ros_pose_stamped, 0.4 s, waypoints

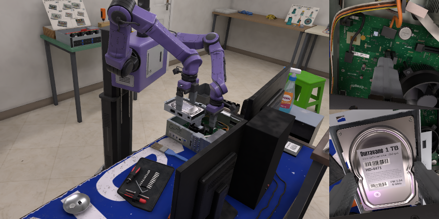R 389 -200 973, 0 0 -100, 30 95 0, 89. L 492 -34 807, 1 0 -100, -30 -95 0, 0. Base. Camera 706 -1216 1532, -33 81 -49, 91 42 7
right_pose: {position: {x: 0.3887, y: -0.1998, z: 0.9732}, orientation: {x: 0.151, y: 0.989, z: 0.000, w: 0.002}}
right_gripper: {position: 0.0888}
left_pose: {position: {x: 0.4923, y: -0.0343, z: 0.8074}, orientation: {x: 0.989, y: -0.151, z: 0.005, w: 0.000}}
left_gripper: {position: 0.0000}
base: {forward: 0.0000, left: 0.0000, turn_left: 0.000}

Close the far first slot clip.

right_pose: {position: {x: 0.3893, y: -0.1998, z: 0.9747}, orientation: {x: 0.151, y: 0.989, z: 0.000, w: 0.002}}
right_gripper: {position: 0.0940}
left_pose: {position: {x: 0.4862, y: -0.0253, z: 0.8187}, orientation: {x: 0.988, y: -0.151, z: 0.001, w: -0.013}}
left_gripper: {position: 0.0002}
